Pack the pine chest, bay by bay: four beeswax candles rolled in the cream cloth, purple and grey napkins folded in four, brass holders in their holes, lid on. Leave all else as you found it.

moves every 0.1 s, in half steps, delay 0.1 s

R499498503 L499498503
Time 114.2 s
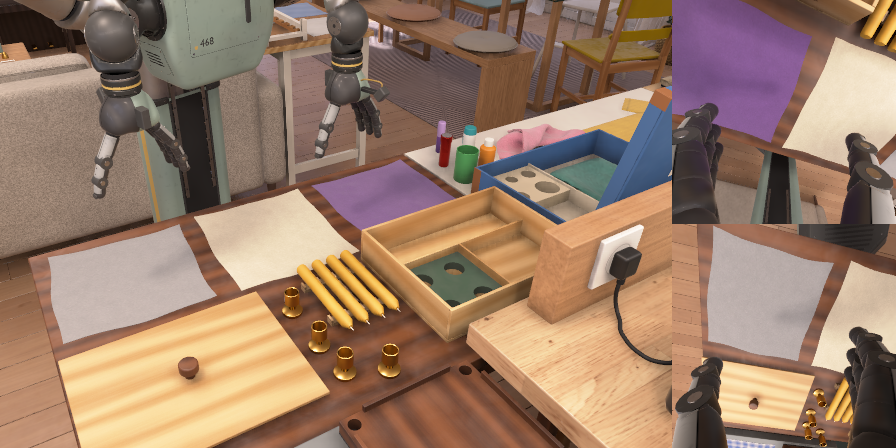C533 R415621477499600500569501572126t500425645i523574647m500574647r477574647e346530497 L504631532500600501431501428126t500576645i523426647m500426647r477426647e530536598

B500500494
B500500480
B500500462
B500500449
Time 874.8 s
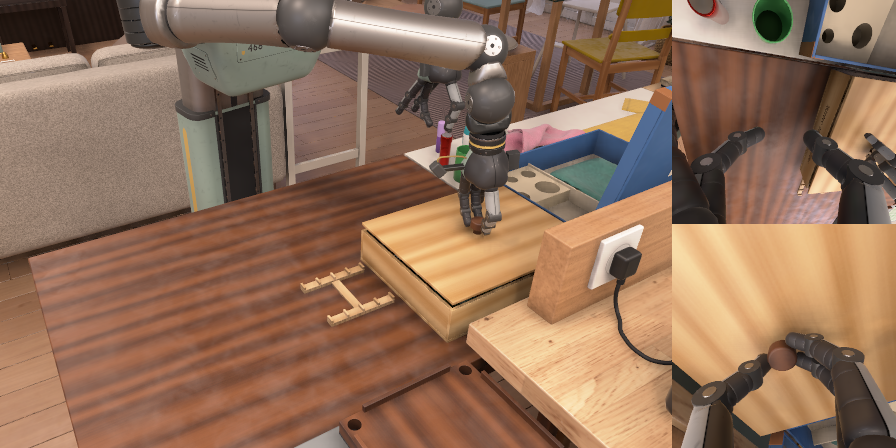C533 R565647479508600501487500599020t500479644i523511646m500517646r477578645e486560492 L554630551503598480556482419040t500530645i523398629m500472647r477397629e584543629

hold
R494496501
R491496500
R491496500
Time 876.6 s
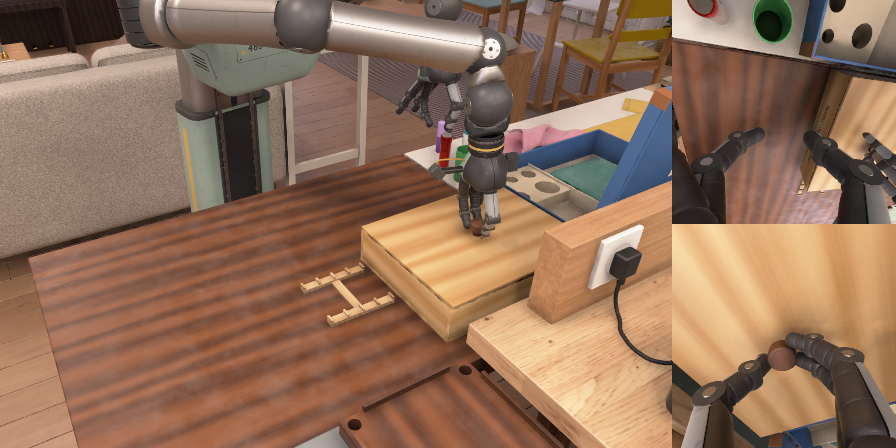C533 R564648479509600501486500599020t500479644i523511646m500517646r477578645e486561491 L554630551503598480556482419040t500530645i523398629m500472647r477397629e584543629

hold
R496500502
R496498502
hold
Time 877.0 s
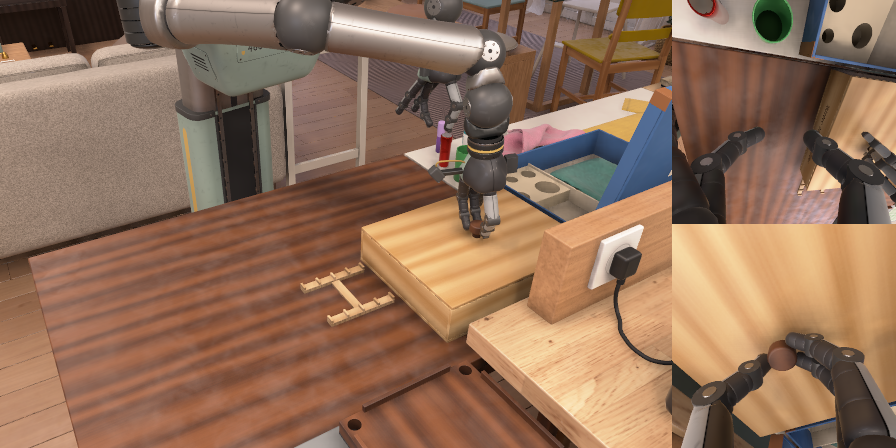C533 R564649479509600502486500599020t500479644i523511646m500517646r477578645e486561491 L554630551503598480556482419040t500530645i523398629m500472647r477397629e584543629

hold
R496498500
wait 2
R496500500
hold
R496502500
hold
R496504500
hold
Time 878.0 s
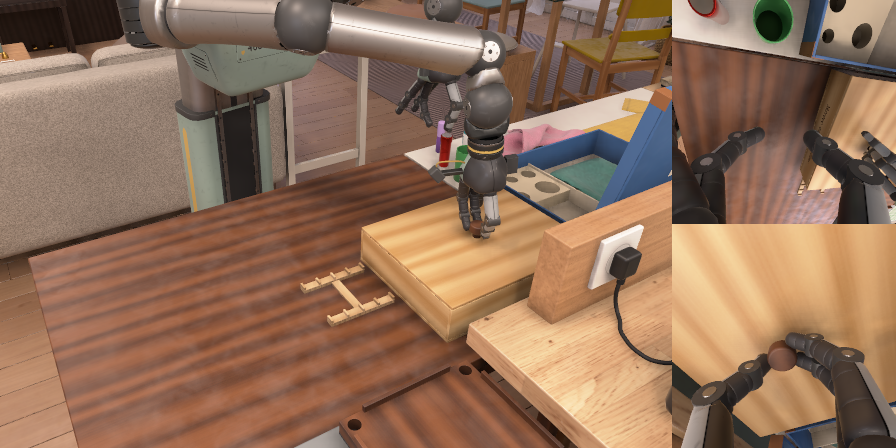C533 R564649479509600501486500599020t500479644i523511646m500517646r477578645e486562491 L554630551503598480556482419040t500530645i523398629m500472647r477397629e584543629

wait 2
R496502500t500509497i500494498m500490497
R496498500t500499500i500499500m500499500
Ri500501500m500501500
hold
Rt500499500i500501500m500501500
Ri500501500
Rt500495500i500505500m500504500r500502499
Rt500490500i500514500m500509500r500512493
Rt500487500i500521499m500513500r500517491
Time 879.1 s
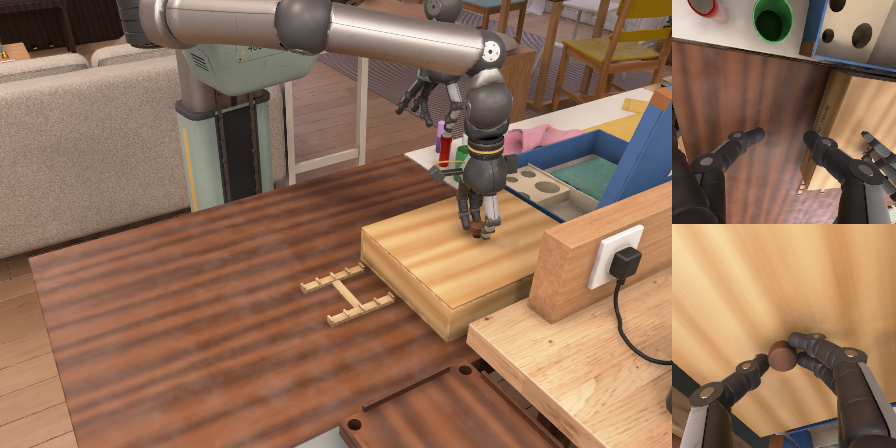C533 R564649479509600501486500599027t500476645i523514646m500521646r477578645e486562491 L554630551503598480556482419040t500530645i523398629m500472647r477397629e584543629

Rt500487500i500519500m500513500r500516490
Rr500514490
Rt500495500r500506495
Rt500499500r500504497 Lt500502500m500498500
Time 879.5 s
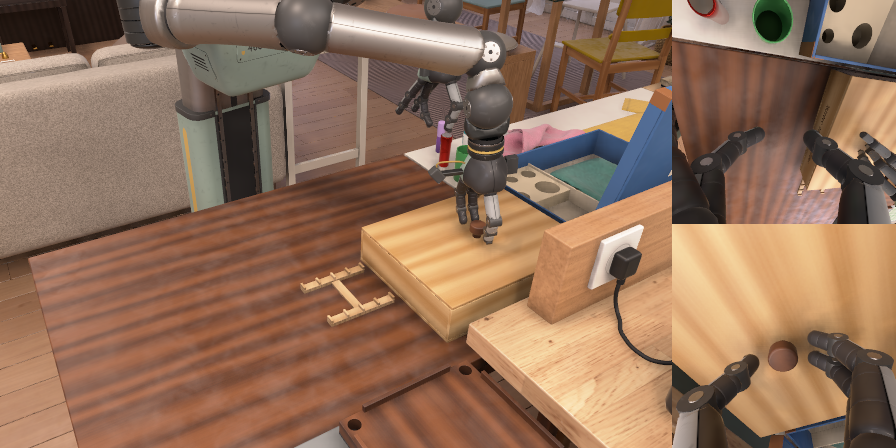C533 R564649479509600501486500599053t500463645i523534646m500534646r477595636e486562491 L554630551503598480556482419040t500530645i523398629m500472647r477397629e584543629

R496494502t500496500i500504500m500504500 Lt500505500m500495500
R496490502t500493500i500507500m500507500r500504497 Lt500508500m500491500
R496476500t500490500i500510500m500510500r500504496 Lt500511500m500489500
R492462502t500488500i500511500m500512500r500504496 Lt500512500m500488500
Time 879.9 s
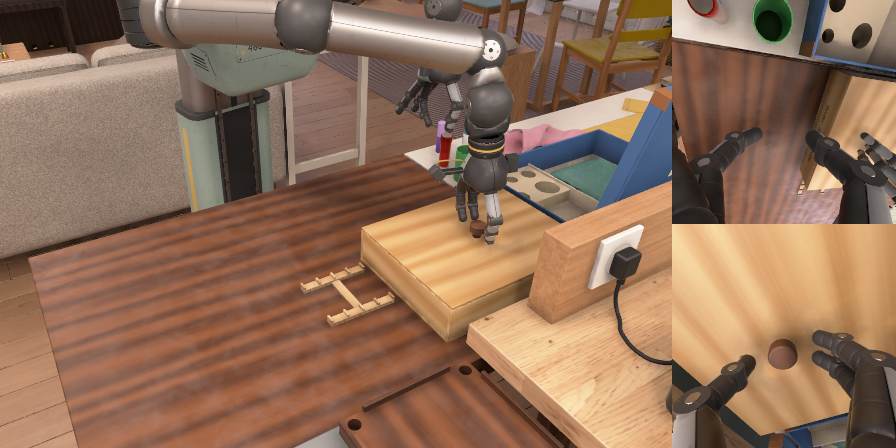C533 R565648479509600501486500599058t500461645i523537646m500537646r477598633e486561492 L554630551503598480556482419045t500532645i523398629m500470647r477397629e584543629

R485446501t500488500i500512500m500512500 Lt500513500m500488500
R471438501t500487500i500512500m500512500r500502498e474448480 Lt500513500m500488500
R446452500500498500500t500487500i500512500m500512500e452446455 Lt500513500m500488500
R424472500500496500500t500487500i500512500m500512500e433460435 Lt500513500m500488500
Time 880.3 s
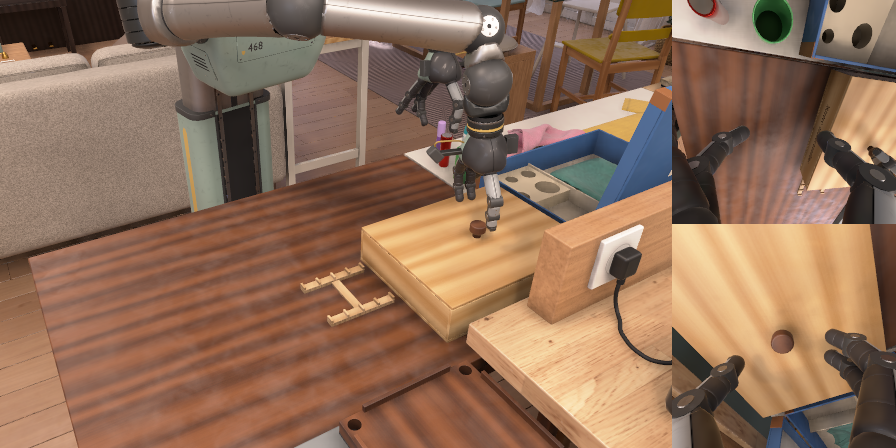C533 R562638479509600501486500599087t500447645i523552646m500552647r477598633e482553488 L554630551502598480556482419074t500546645i523398629m500454647r477397629e584543629

R413484501499496498500t500487500i500512500m500512500r500502498e424472431 Lt500513500m500488500
R409488501t500487500i500512500m500512500e425472441 Lt500512500m500488500
R410490503500496500500t500490500m500509500e430468455 Lt500512500m500488500
R410490503t500495501i500507500m500507500r500504497e427474458 Lt500513500m500488500
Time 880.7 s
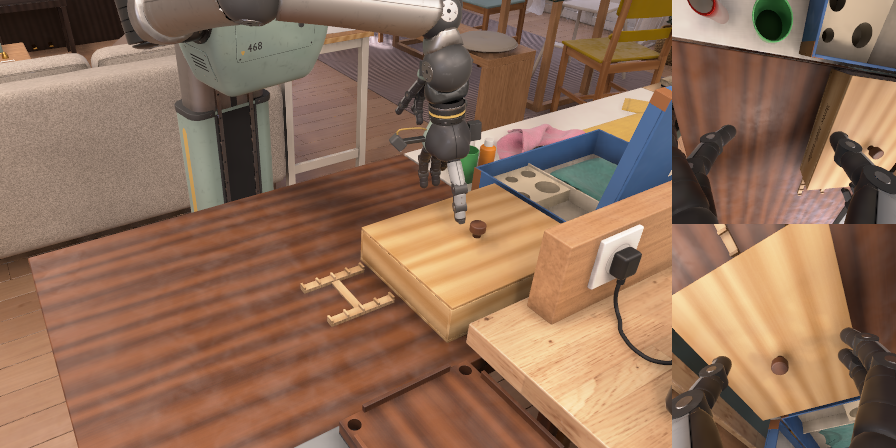C533 R545633479510599500484502599117t500432645i523567647m500567647r477596635e465545474 L554630551503598480556482419103t500560646i523398629m500440647r477397629e584543629

R410492503501496502500t500497501i500504500 Lt500511500m500490500
R411492502501496502500t500497500 Lt500506500
R409490501500496500500r500504496 Lt500505499
R409488501500496500500r500504496
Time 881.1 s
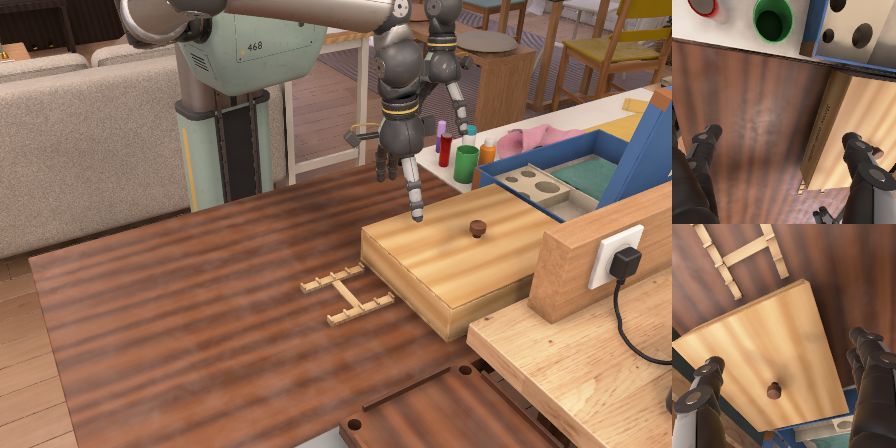C533 R526632480510599500481502598126t500426646i523574646m500574647r477599633e449540465 L554630551502598480556482419126t500573646i523398629m500426647r477397629e584543629

R411490502500496500500
R413492501500496500500 Lt500501500
R411490502500496500500e424492487
R411490502
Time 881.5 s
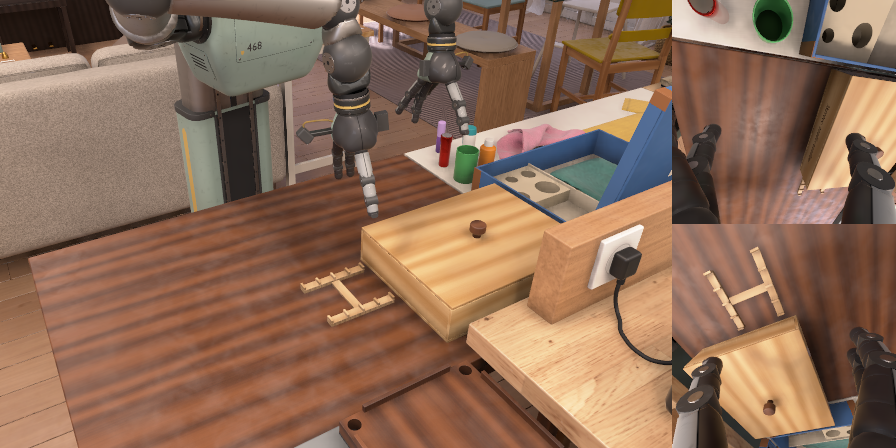C533 R507630480511599500478503597126t500424645i523574646m500574647r477598633e431539459 L554630551502598480556482419126t500576645i523398629m500426647r477397629e584543629

R416490502499496503500
R422492501e432492499
R436494501500498500500e441482508
R452494502500498500500e454486507
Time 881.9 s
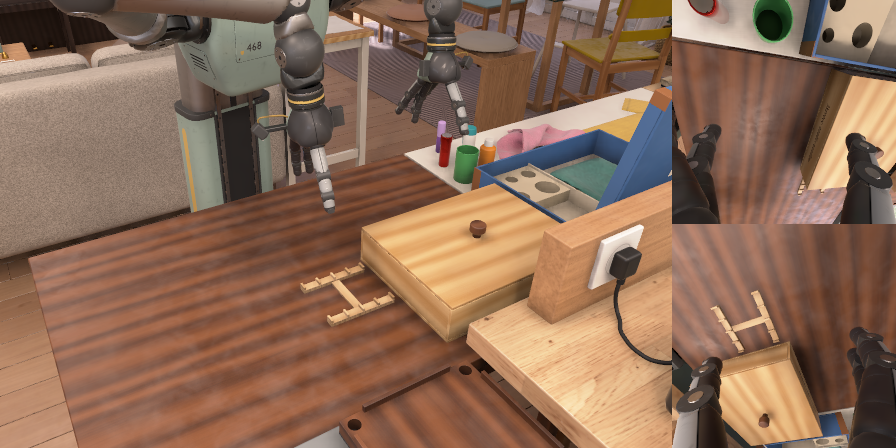C533 R489628480511599499475503597126t500424645i523574646m500574647r477598633e414538457 L554630551503598480556482419126t500576645i523398629m500426647r477397629e584543629

R470496502
R485498501
hold
hold
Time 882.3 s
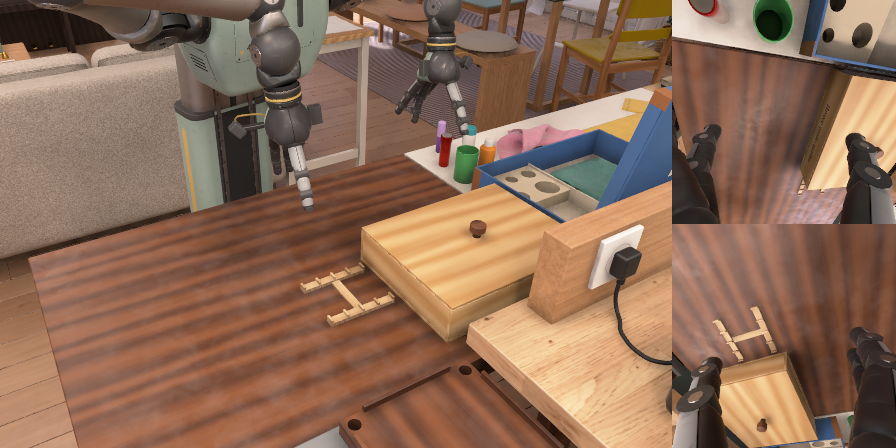C533 R481627480511599499475504597126t500424645i523574646m500574647r477598633e406536458 L554630551503598480556482419126t500576645i523398629m500426647r477397629e584543629

hold
hold
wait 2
R501500502
hold
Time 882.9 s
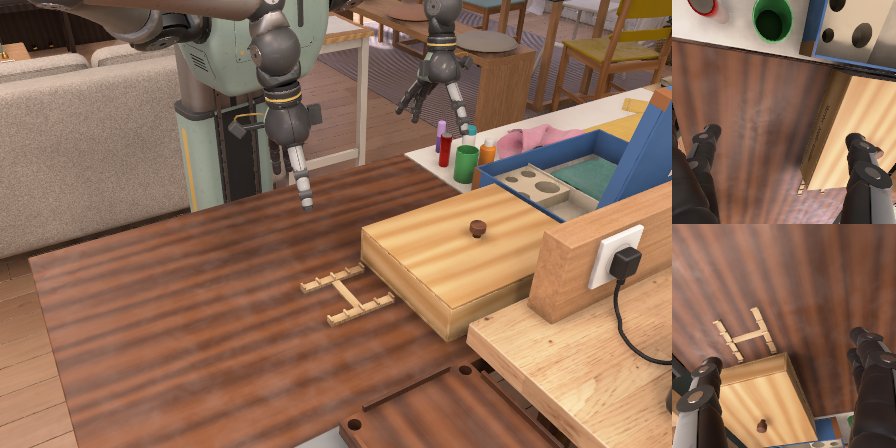C533 R481627480511599499475503597126t500424645i523574646m500574647r477598633e406536458 L554630551503598480556482419126t500576645i523398629m500426647r477397629e584543629

hold
hold
hold
R498498501
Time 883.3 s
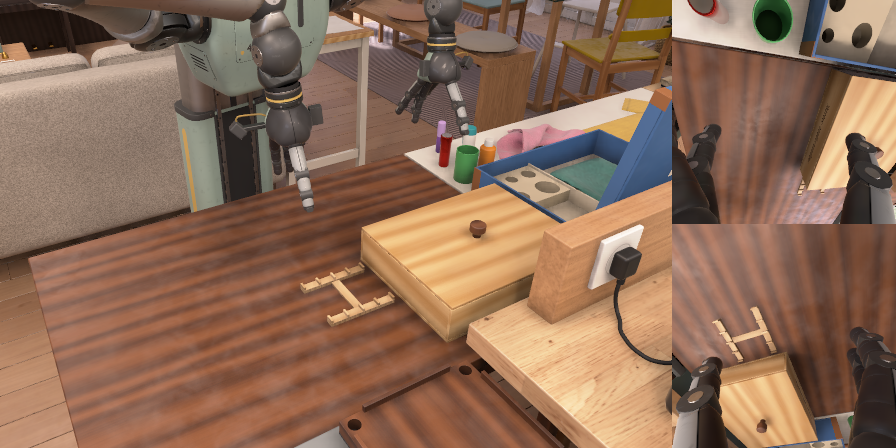C533 R482627480511599499475503597126t500424645i523574646m500574647r477598633e407536458 L554630551503598480556482419126t500576645i523398629m500426647r477397629e584543629

hold
hold
hold
hold
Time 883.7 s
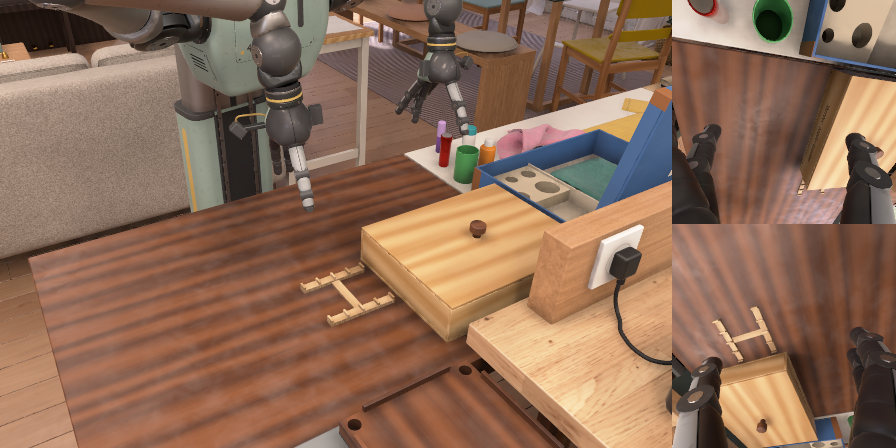C533 R482627480511599499475503597126t500424645i523574646m500574647r477598633e407536458 L554630551503598480556482419126t500576645i523398629m500426647r477397629e584543629

done
